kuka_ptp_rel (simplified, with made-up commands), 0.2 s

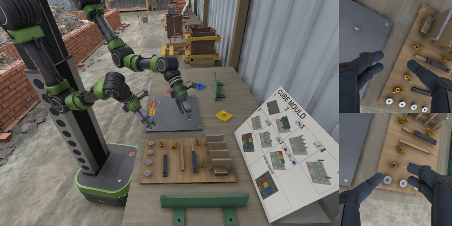R joints 11 0 119 32 -111 50, 528 -242 990, 58 -6 -82, 45 -82 37, 39, tips 0 -28 146, 12 27 147, -12 27 147. L joints -31 36 66 15 -55 144, 680 -153 993, 25 -2 -97, 50 -86 14, 39, tips 0 28 145, 12 -28 147, -12 -28 147. Torso joints 702. Base. Camera 767 -816 1500, -20 77 -60, 98 20 -6

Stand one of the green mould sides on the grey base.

R: PTP_REL {A1 -0.01, A2 0.06, A3 -0.11, A4 -0.01, A5 0.02, A6 0.00}
R: GRIP(38.7)
L: PTP_REL {A1 0.02, A2 0.08, A3 -0.18, A4 0.04, A5 0.07, A6 -0.05}
L: GRIP(39.2)
SET_base({forward 0.9, left -0.1, turn_left -0.04})
